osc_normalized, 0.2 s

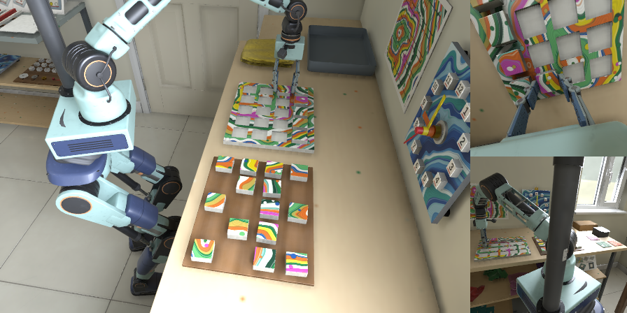R 637 150 45, -1 0 -100, -94 34 1, 51. Camera 270 -843 712, 13 70 -70, 98 -18 -1

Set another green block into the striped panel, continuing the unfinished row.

[-0.008, -0.030, 0.099, 0.000, 0.002, -0.013, 0.26]
